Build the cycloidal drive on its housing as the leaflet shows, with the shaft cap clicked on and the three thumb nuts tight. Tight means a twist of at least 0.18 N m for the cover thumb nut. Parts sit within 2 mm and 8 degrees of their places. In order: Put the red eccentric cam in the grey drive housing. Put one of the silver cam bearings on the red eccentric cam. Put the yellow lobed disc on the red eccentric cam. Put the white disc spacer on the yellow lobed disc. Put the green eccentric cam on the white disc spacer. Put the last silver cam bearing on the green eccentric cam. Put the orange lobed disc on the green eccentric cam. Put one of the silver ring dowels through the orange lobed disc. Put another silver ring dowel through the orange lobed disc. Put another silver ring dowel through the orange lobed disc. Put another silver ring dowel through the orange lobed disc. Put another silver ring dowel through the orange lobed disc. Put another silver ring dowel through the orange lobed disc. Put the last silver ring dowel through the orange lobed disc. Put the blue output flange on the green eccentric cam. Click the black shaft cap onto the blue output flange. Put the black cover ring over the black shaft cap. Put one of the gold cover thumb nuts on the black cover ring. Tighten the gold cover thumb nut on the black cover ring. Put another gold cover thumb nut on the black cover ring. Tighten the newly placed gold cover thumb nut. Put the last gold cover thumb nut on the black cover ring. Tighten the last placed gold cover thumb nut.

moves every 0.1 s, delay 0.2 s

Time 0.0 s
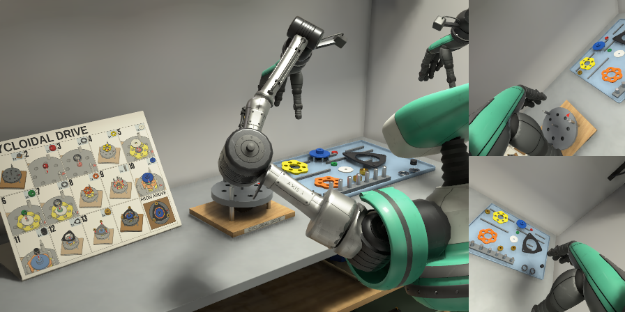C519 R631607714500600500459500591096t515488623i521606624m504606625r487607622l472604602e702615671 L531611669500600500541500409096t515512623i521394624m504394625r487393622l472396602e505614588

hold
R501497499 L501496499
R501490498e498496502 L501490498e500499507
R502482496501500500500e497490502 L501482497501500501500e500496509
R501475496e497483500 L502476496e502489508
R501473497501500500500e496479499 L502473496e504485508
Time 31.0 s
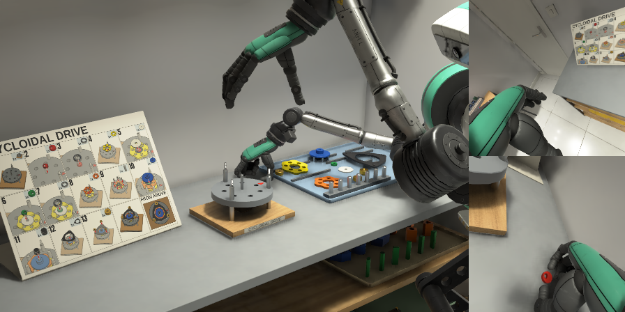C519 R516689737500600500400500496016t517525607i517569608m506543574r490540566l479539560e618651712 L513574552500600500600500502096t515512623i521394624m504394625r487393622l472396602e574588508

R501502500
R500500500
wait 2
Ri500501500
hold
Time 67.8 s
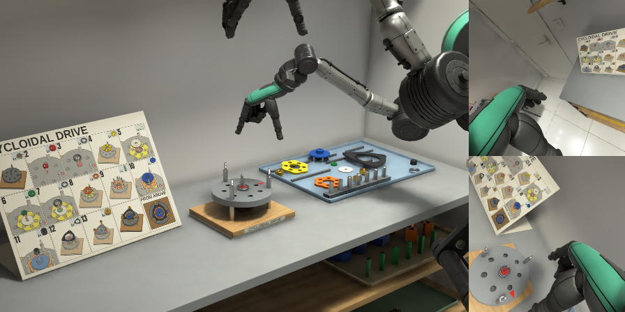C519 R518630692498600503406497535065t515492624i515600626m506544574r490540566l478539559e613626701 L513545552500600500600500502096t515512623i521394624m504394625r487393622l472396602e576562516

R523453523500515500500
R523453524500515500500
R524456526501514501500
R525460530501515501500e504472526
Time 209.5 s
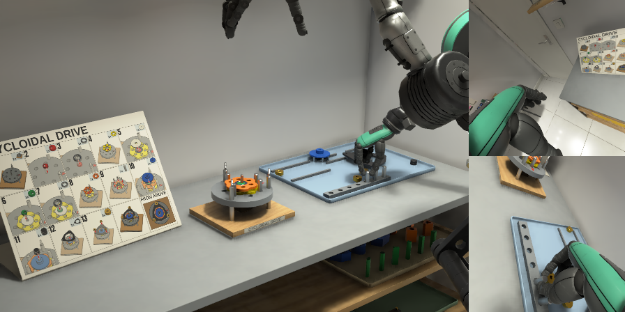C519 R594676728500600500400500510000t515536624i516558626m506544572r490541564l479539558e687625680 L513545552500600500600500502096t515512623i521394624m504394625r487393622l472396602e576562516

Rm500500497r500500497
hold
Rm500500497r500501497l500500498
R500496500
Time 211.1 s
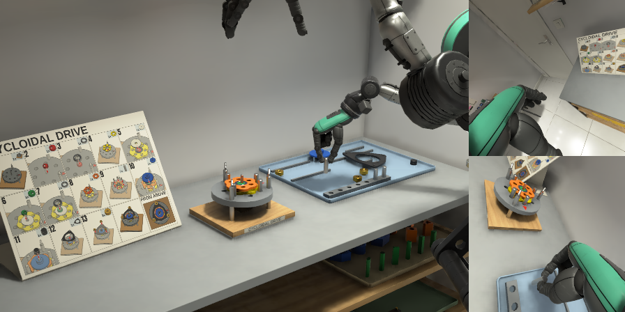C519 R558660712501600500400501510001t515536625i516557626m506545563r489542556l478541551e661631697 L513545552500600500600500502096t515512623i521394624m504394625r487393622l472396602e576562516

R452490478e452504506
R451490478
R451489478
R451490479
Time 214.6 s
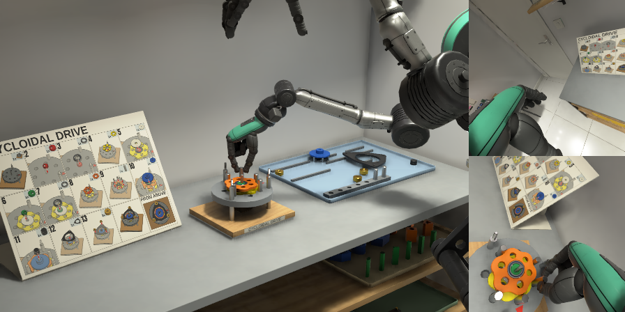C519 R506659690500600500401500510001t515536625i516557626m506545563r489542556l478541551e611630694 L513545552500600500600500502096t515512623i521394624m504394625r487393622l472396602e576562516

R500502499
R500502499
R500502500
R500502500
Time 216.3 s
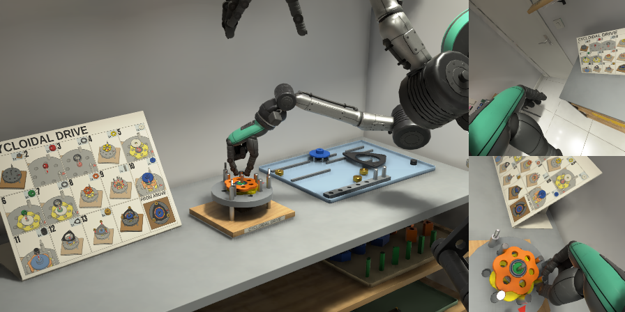C519 R505661690500600500401500510006t515532625i516561626m506545563r489542556l478541551e612631694 L513545552500600500600500502096t515512623i521394624m504394625r487393622l472396602e576562516

Rm500500505l500499504
Rt500501500r500500504l501500502
Rm500500502r500500502l501500502
Rm500500502r500500502l501500502
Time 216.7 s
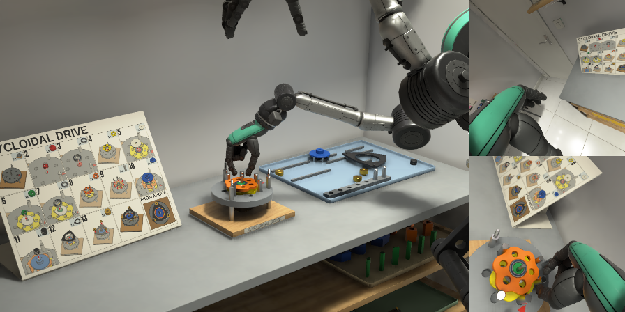C519 R505661690500600500401500510009t515530624i515564625m506544570r490540563l478539556e612631694 L513545552500600500600500502096t515512623i521394624m504394625r487393622l472396602e576562516

Rm500500502
Rm500500502r500500502l500500502
R502496501t500497500i500502500m500500502
R504490502m500500502
R511486505
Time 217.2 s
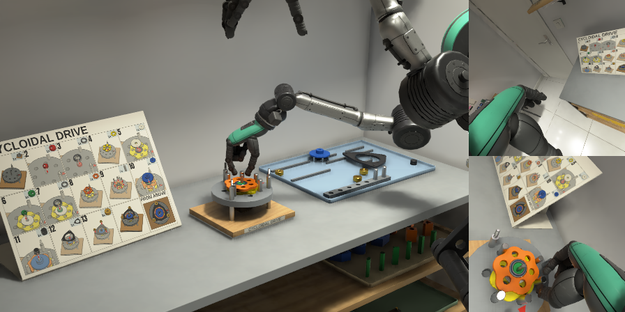C519 R506661690500600500401500510009t515530624i515564625m507543573r490541566l478539559e612631694 L513545552500600500600500502096t515512623i521394624m504394625r487393622l472396602e576562516

R521486509
R532489514
R540491518
R545492520
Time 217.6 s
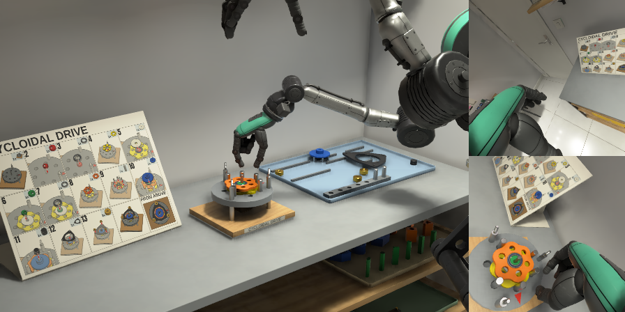C519 R514655694500600500401500510012t515528624i515566625m507544574r490541566l478539559e619631698 L513545552500600500600500502096t515512623i521394624m504394625r487393622l472396602e576562516

R547493521e543501510
R548495521e544501505
R548497521
R548499522500499499500
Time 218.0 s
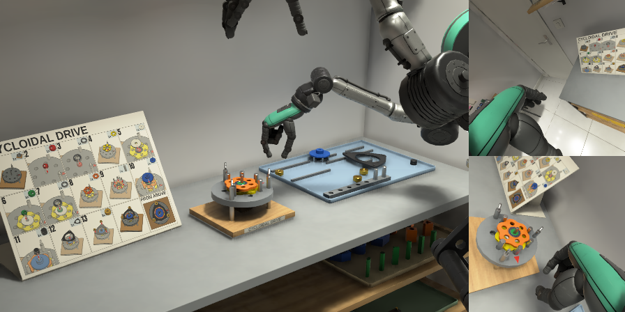C519 R534652702499600500401499510012t515528624i515566625m507544574r490541566l478539559e637631703 L513545552500600500600500502096t515512623i521394624m504394625r487393622l472396602e576562516

R548502522
R548505522
R548507522
R547510522
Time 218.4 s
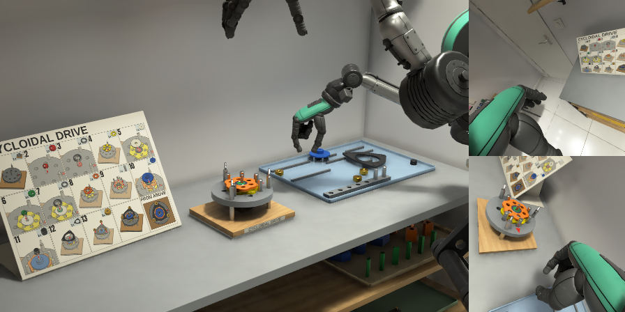C519 R554653711499600500400499510012t515528624i515566625m507544574r490541566l478539559e657631700 L513545552500600500600500502096t515512623i521394624m504394625r487393622l472396602e576562516

R547513522
R546515522
R546516522
R545517521
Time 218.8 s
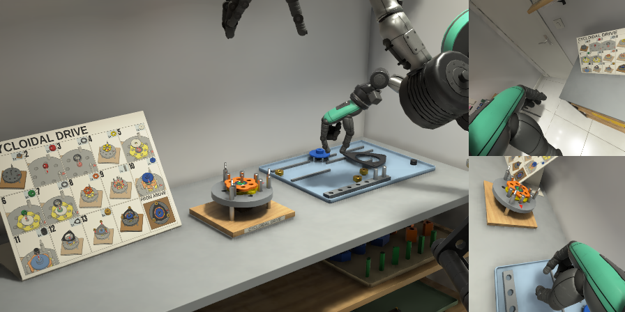C519 R574657721499600500400499510012t515528624i515566625m507544574r490541566l478539559e674629691 L513545552500600500600500502096t515512623i521394624m504394625r487393622l472396602e576562516

R544517521
R540516519
R534515516
R526514512
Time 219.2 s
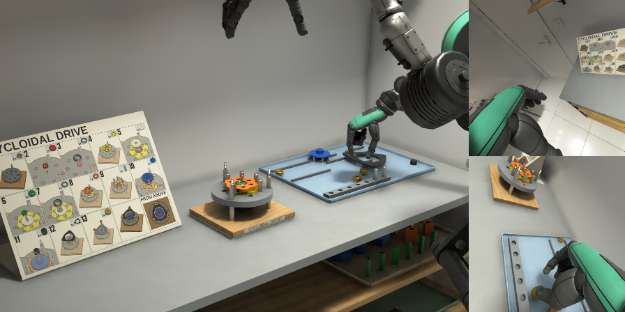C519 R593664729500600500400500510012t515528624i515566625m507544574r490541566l478539559e685625683 L513545552500600500600500502096t515512623i521394624m504394625r487393622l472396602e576562516

R518513508
R510510504
R503505502
hold
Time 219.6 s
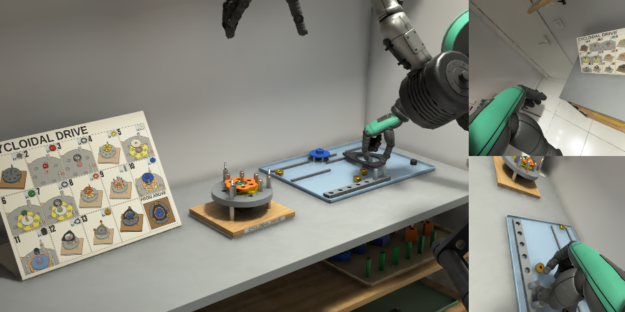C519 R601670733500600500400500510012t515528624i515566625m507544574r490541566l478539559e688624679 L513545552500600500600500502096t515512623i521394624m504394625r487393622l472396602e576562516

hold
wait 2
R500502500
R500505500
R500508500
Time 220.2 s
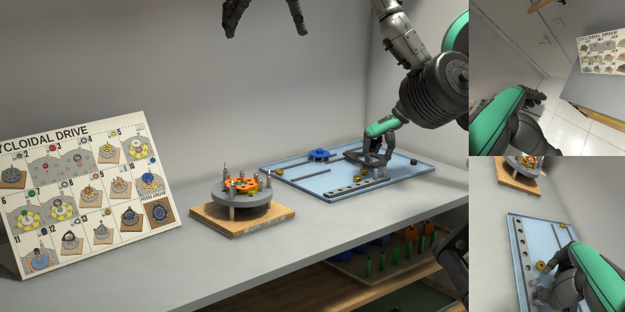C519 R601670733500600500400500510012t515528624i515566625m507544574r490541566l478539559e688624679 L513545552500600500600500502096t515512623i521394624m504394625r487393622l472396602e576562516

R500509500
R500509500
R501509500
hold
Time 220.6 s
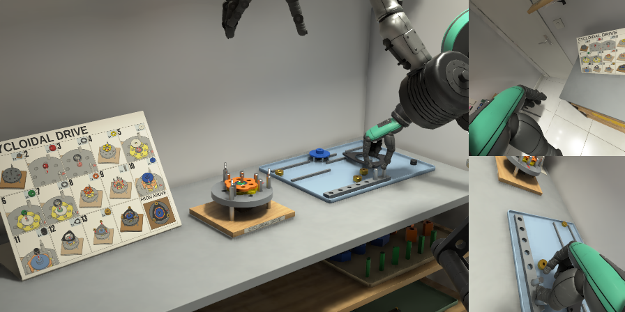C519 R601674733500600500400500510012t515528624i515566625m507544574r490541566l478539559e688625679 L513545552500600500600500502096t515512623i521394624m504394625r487393622l472396602e576562516

R500502500
hold
hold
Rt500504500i500498500
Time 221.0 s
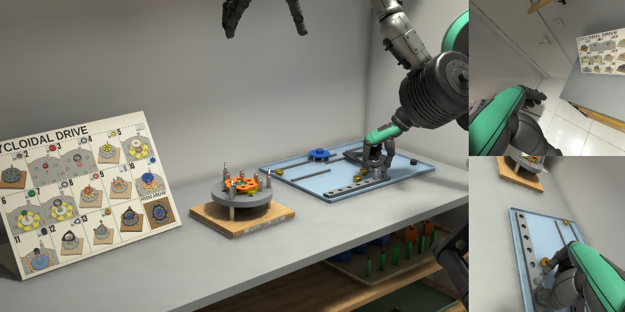C519 R601676733500600500400500510012t515528624i515566625m507544574r490541566l478539559e687625678 L513545552500600500600500502096t515512623i521394624m504394625r487393622l472396602e576562516

Rt500506500i500496500
Ri500496500
Rt500505500i500495500
Rt500504500i501495500
Rt500504500i501495500
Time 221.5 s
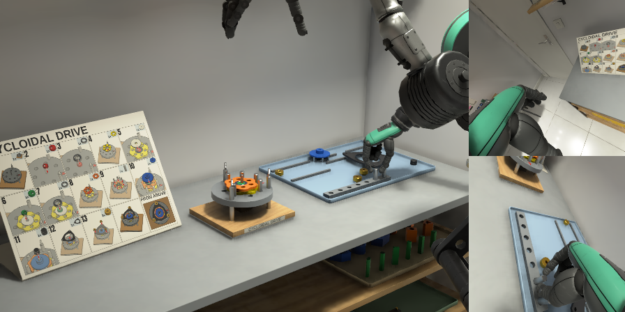C519 R601676733500600500400500510004t515533624i515562625m507544574r490541566l478539559e687625678 L513545552500600500600500502096t515512623i521394624m504394625r487393622l472396602e576562516

Rt500505500
Rt500504499i500497499r500500499
Rt501507497i501492497m500500497r500500497l501500498
Rt501508497i501491497
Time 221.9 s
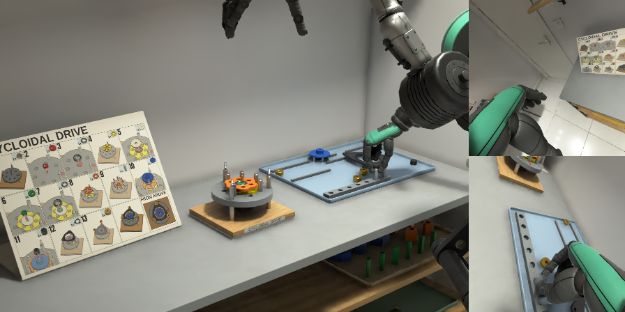C519 R601676733500600500400500510001t515536625i516560626m507544574r490541566l478539559e687625678 L513545552500600500600500502096t515512623i521394624m504394625r487393622l472396602e576562516

Rt501509497i502490497m500500497r500500497l501500497
Rm500500497r500500497
Rm500500497l501500498
Rm500500497r500500497l500500498
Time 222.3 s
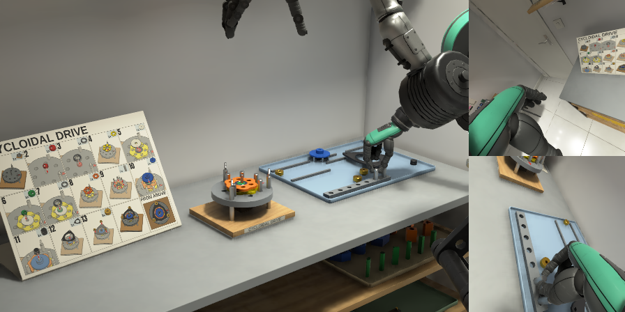C519 R601676733500600500400500510000t515536624i516558625m507544571r490541563l479539557e687625678 L513545552500600500600500502096t515512623i521394624m504394625r487393622l472396602e576562516

hold
R500498500m500500497r500501497l500500498
R500492500
R499484499t501510497m500500497r500501497l500501498
R492478497
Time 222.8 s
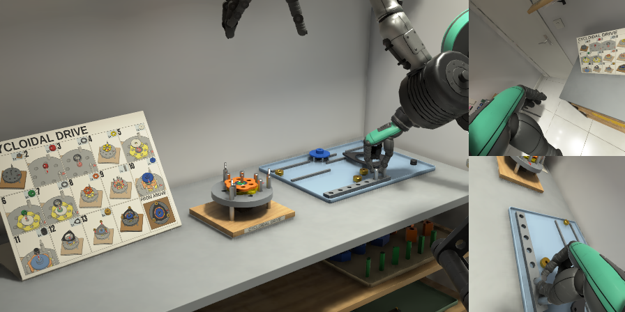C519 R601675733500600500400500510000t515536624i517558625m507544567r490541559l479539554e688625679 L513545552500600500600500502096t515512623i521394624m504394625r487393622l472396602e576562516

R483476495m500501497r500501498l500501498
R470476491
R460478487
R455480486r500501499l500501499
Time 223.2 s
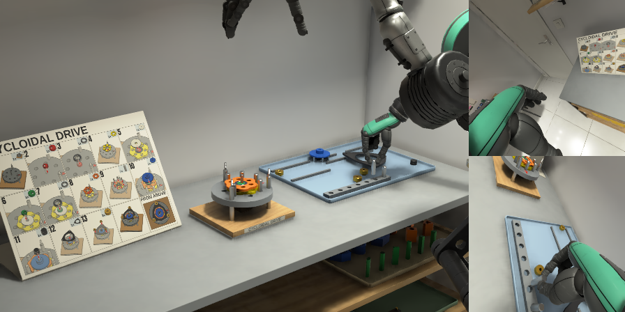C519 R596666732500600500400500510000t515536624i517558625m507544564r490542557l478541552e685625683 L513545552500600500600500502096t515512623i521394624m504394625r487393622l472396602e576562516

R453481485
R452482485e465508524
R452482485
R452482485
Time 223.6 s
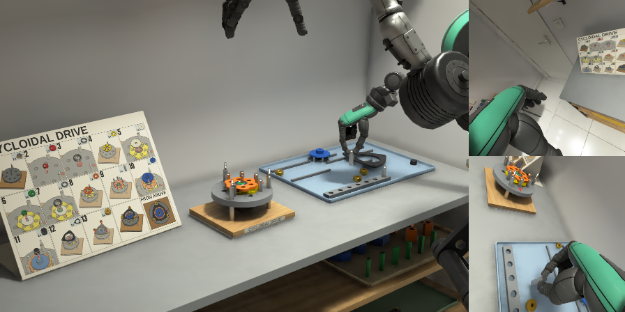C519 R577658726500600500400501510000t515536624i517558625m507545563r490543556l478542551e673628694 L513545552500600500600500502096t515512623i521394624m504394625r487393622l472396602e576562516

R452483484
R453484482
R453486480
R454489477
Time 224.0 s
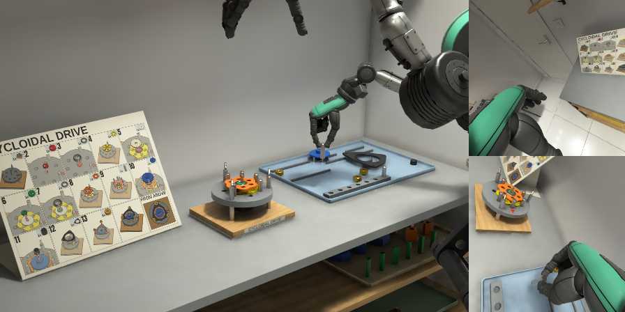C519 R556651719501600500400501510000t515536624i517558625m507545563r490543556l478542551e656628705 L513545552500600500600500502096t515512623i521394624m504394625r487393622l472396602e576562516

R455491475t502509497
R456494472
R457496469
R458498467
